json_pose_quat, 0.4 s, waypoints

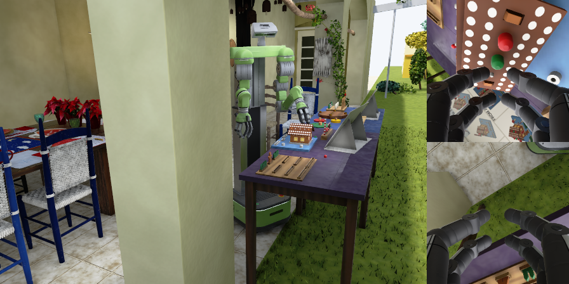R 405 -446 927, 0 0 -100, 0 100 0, 16, tips 18 -16 146, 18 16 147, -18 16 147, -18 -16 146. L 438 65 945, 61 -21 -77, -61 50 -62, 19, tips 18 18 145, 18 -17 145, -18 -9 146, -18 12 146. Base. Camera 1990 -1604 1447, -83 49 -27, 52 86 -4
{"right": {"position": [0.405, -0.446, 0.927], "rotation": [0.001, -0.001, 1.000, 0.001], "gripper": 0.016, "thumb": [0.018, -0.016, 0.146], "index": [0.018, 0.016, 0.147], "middle": [-0.018, 0.016, 0.147], "ring": [-0.018, -0.016, 0.146]}, "left": {"position": [0.438, 0.065, 0.945], "rotation": [0.234, -0.435, 0.833, -0.248], "gripper": 0.019, "thumb": [0.018, 0.018, 0.145], "index": [0.018, -0.017, 0.145], "middle": [-0.018, -0.009, 0.146], "ring": [-0.018, 0.012, 0.146]}, "base": [0.000, 0.000, 0.000]}

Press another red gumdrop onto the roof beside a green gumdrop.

{"right": {"position": [0.404, -0.445, 0.927], "rotation": [0.000, -0.003, 1.000, -0.002], "index": [0.018, 0.017, 0.146]}, "left": {"position": [0.437, 0.068, 0.950], "rotation": [0.233, -0.434, 0.833, -0.251], "gripper": 0.024, "thumb": [0.018, 0.020, 0.146], "index": [0.018, -0.019, 0.146], "middle": [-0.018, -0.019, 0.146], "ring": [-0.018, 0.020, 0.147]}}
